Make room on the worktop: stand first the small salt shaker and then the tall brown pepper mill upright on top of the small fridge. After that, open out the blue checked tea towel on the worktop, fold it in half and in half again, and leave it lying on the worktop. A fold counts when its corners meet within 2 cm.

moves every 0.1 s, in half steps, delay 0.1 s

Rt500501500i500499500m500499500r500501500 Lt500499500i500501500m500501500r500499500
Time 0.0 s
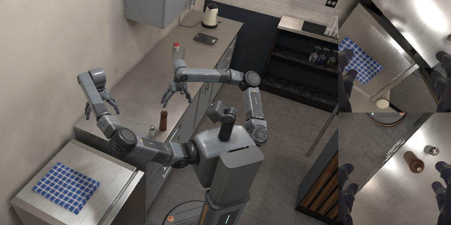C544 R532815611500600500406500467151t522413676i522587676m478587676r478413676e639766608 L422801562500600500594500533151t522588676i522412676m478412676r478588676e464753466

R504500505503496503500t500509500i500491500m500491500r500509500 Lt500491500i500509500m500509500r500491500
R510500511505488509500t500512500i500488500m500488500r500512500 Lt500488500i500512500m500512500r500488500
R517502518509480514500t500511500i500489500m500489500r500511500 Lt500489500i500511500m500511500r500489500
R522504522510476518500t500507499i500490499m500490499r500510499 Lt500492500i500511500m500511500r500489500
R523502524513474519500t500505500i500489500m500489500r500511500 Lt500495500i500511500m500511500r500489500
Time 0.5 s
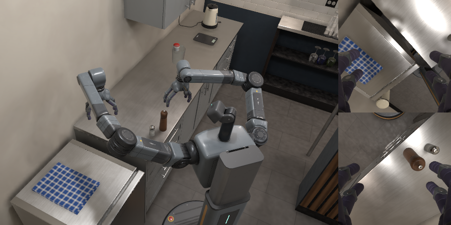C544 R534815615490599506411494454126t522427676i522573676m478573676r478428676e648769610 L422801562500600500594500533127t522573676i522427676m478427676r478573676e464753466

R524502526513472521500t500505500i500489500m500489500r500511500 Lt500495500i500511500m500511500r500489500
R523504524513472521500t500507500i500488500m500488500r500512500 Lt500494500i500511500m500511500r500489500
R524504526513472519500t500508500i500489500m500489500r500511500e568526495 Lt500493500i500511500m500511500r500489500
R522504526513472519500t500508500i500489500m500489500r500511500e567526492 Lt500492500i500511500m500511500r500489500
R522504526513472521500t500508500i500488500m500488500r500512500 Lt500492500i500511500m500511500r500489500
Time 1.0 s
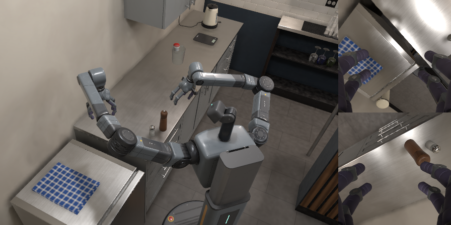C544 R540816623467593513431485429096t522438676i522554676m478554676r478447676e667776609 L422801562500600500594500533097t522562676i522446676m478446676r478554676e464753466

R524504526513472521500t500509500i500488500m500488500r500512500 Lt500491500i500512500m500512500r500488500
R524504528512472521500t500509500i500488500m500488500r500512500 Lt500491500i500512500m500512500r500488500
R522504526512472521500t500509500i500488500m500488500r500512500 Lt500491500i500511500m500511500r500489500
R522504528513474519500t500510500i500495500m500495500r500505500 Lt500491500i500505500m500505500r500495500
R522504526513474519500t500512500i500495500m500495500r500505500 Lt500489500i500504500m500504500r500496500
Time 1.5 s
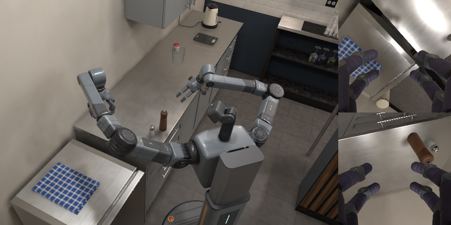C544 R545817630448585512453484413067t522452676i522538676m478538676r478462676e684787605 L422801562500600500594500533070t522549676i522460676m478460676r478540676e464753466

R522506526513472521500t500512500i500496500m500496500r500504500 Lt500489500
R522506528513472521500t500501500 Lt500493498i500514497m500514497r500486497
R522504528513472521500t500508499i500485497m500485497r500515497e542526475 Lt500497500i500501500m500501500r500499500
R522504528512472521500t500504500i500499500m500499500r500501500e540520474 Lt500499500
R522504528512472521500t500510498i500490497m500490497r500510497 Lt500499501
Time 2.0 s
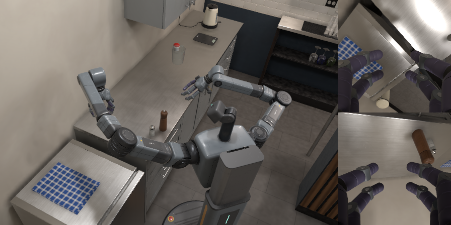C544 R551818637430571506481489402044t522465676i522528675m478528675r478472675e697795598 L422801562500600500594500533055t522539676i522465676m478465676r478535676e464753466

R521504529513472519500t500501500i500506501m500506501r500494501 Lt500499500
R521504529513472519500
R519506525512476517500
R515504518509482514500
R508502510505488509500
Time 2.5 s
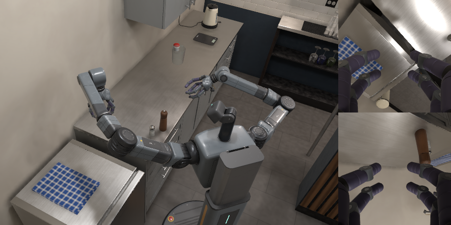C544 R555819644419559495505499400048t522466676i522534676m478534676r478466676e702801595 L422801562500600500594500533056t522538676i522463676m478463676r478537676e464753466

R504500505r500499500
R500500500
hold
hold
hold
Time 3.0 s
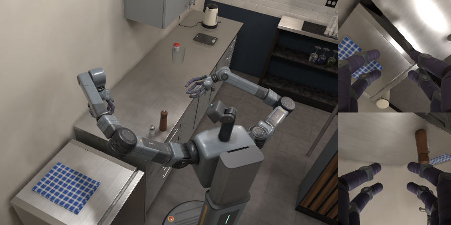C544 R556819644418557494507500400048t522466676i522534676m478534676r478466676e702801594 L422801562500600500594500533056t522538676i522463676m478463676r478537676e464753466

L501500497500498500500
L499502496500496500500
L498504494502494499500
L497506491501492497500
L496508489501490497500
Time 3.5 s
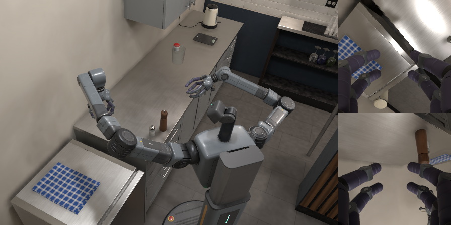C544 R556819644418557494507500400048t522466676i522534676m478534676r478466676e702801595 L422802560501600501593499537056t522538676i522463676m478463676r478537676e464754465

L495510487501488497500
L497514486501486496500e493516486
L497514484501482496500e492520484
L496518482501480496500e494520483
L496520482501480496500e494522483
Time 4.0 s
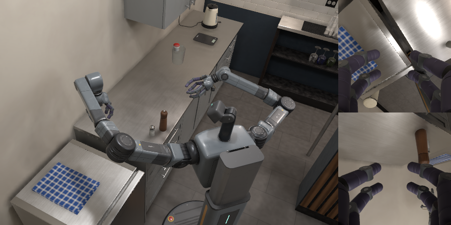C544 R556819644418557494507500400048t522466676i522534676m478534676r478466676e702801594 L421806556504600502586495551056t522538676i522463676m478463676r478537676e463758460

L499520484502478493500e494522483
L501524485502476493500e492526482
L501528485500476494500e492528482
L502530487499474492500e490532484
L505530490499474492500e491532486
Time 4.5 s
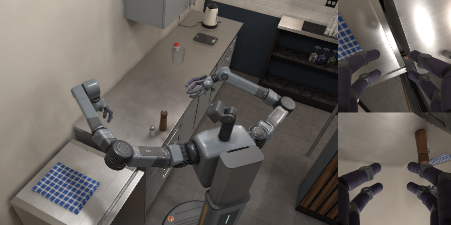C544 R556819644418557494507500400048t522466676i522534676m478534676r478466676e702801594 L421812552510599505571489569056t522538676i522463676m478463676r478537676e461766455

L508532493499474492500e491534486
L511534496499472490500e491536486
L515536499499472490500e490538489
L518536502499472490500e489540491
L521536505498472488500e486544496
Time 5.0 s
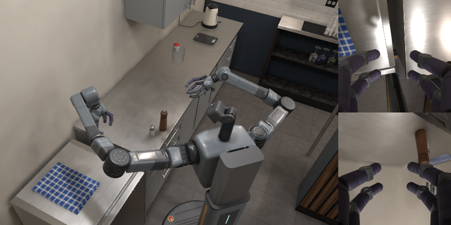C544 R556819644418557494507500400048t522466676i522534676m478534676r478466676e702801594 L424822552517598508549484585056t522538676i522463676m478463676r478537676e458776452

L525536510496474489500e485542501
L529536516496474489500e487540505
L532534521494474489500e486544507
L536532524494476489500e485542512
L537528527495476491500e486536515
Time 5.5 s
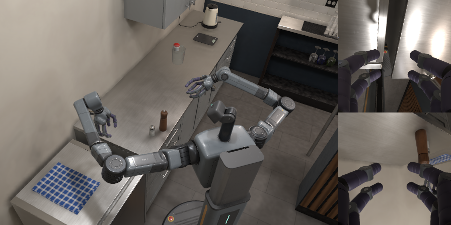C544 R556819644418557494507500400048t522466676i522534676m478534676r478466676e702801594 L433832556525596509525484596056t522538676i522463676m478463676r478537676e454787453

L540526529493476492500e487534517
L545524531493478492500e486538520
L547520532491478493500e485536524
L548516536492478494500e486528528
L550514536492480494500e486524528
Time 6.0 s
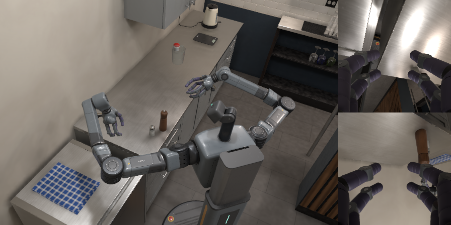C544 R556819644418557494507500400048t522466676i522534676m478534676r478466676e702801594 L445838565530595508502490600056t522538676i522463676m478463676r478537676e450797459

L550512536490480497500e488520532
L552508535491480499500e486516534
L552506535491482499500
L552502533492482501500
L551500531492482503500
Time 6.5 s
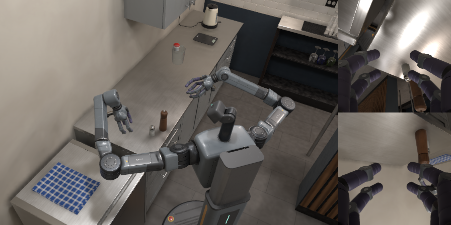C544 R556819644418557494507500400048t522466676i522534676m478534676r478466676e702801594 L459840575530595505484500599056t522538676i522463676m478463676r478537676e447802468

L550498529491484503500
L550496527491484505500
L547494526494484506500
L543494521494484506500
L543494519494484508500
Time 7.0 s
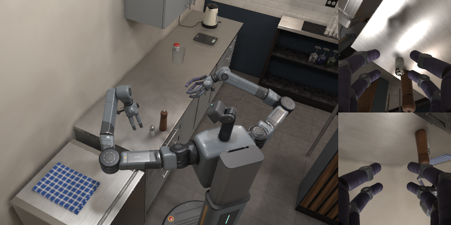C544 R556819644418557494507500400048t522466676i522534676m478534676r478466676e702801595 L472839582524597502468506595056t522538676i522463676m478463676r478537676e445805479

L540494518494484508500
L535492515494484508500
L532492514495486510500
L529494511497486510500
L529494509497486510500
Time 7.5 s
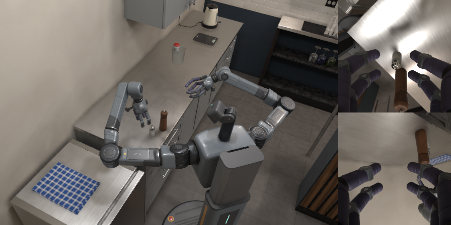C544 R556819644418557494507500400048t522466676i522534676m478534676r478466676e702801595 L481837586515599501454506588056t522538676i522463676m478463676r478537676e445807489

L526494508497488510500
L522494507499488509500
L519494506499488509500
L516494503498490507500
L514494504498490507500
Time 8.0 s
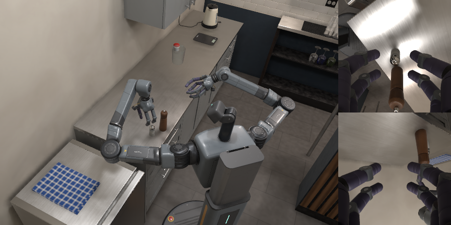C544 R556819644418557494507500400048t522466676i522534676m478534676r478466676e702801595 L487836588507600500443504582056t522538676i522463676m478463676r478537676e445808496

L511496502500492506500
L511496502500492506500
L509496501500494506500
L507498502499496504500
Re501500502 L504500501499496503500e501384466
